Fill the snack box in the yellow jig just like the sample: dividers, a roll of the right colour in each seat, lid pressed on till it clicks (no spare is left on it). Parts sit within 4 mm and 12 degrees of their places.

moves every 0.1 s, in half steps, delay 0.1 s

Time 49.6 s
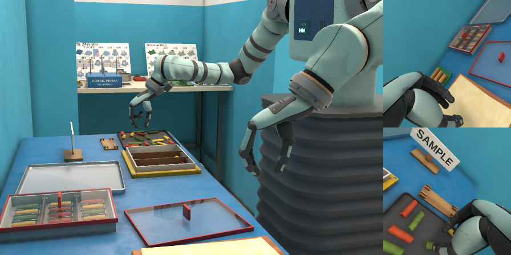C513 R458574599506600501400506494009t512524604i513555605m506536562e542534637 L527549409500600500600500509022t513478605i517444606m503443605e612466404

R463530585499506510500
R478550552
R490544522499502502500
R499524504
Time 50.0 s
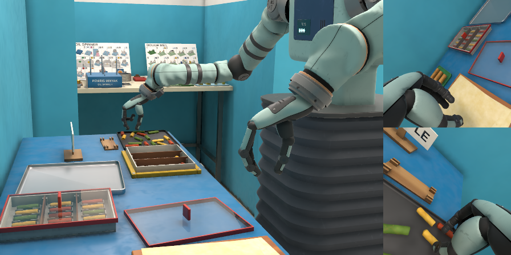C513 R450582616501600500400501498009t512524604i513555605m506536562e542531641 L527549409500600500600500509022t513478605i517444606m503443605e612466404

R504508499
hold
R502498499
hold
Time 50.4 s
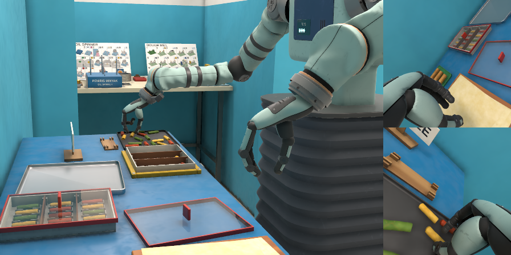C513 R450584616500600500400500498009t512524604i513555605m506536562e543532640 L527549409500600500600500509022t513478605i517444606m503443605e612466404

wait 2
R502498499
hold
R502498499
hold
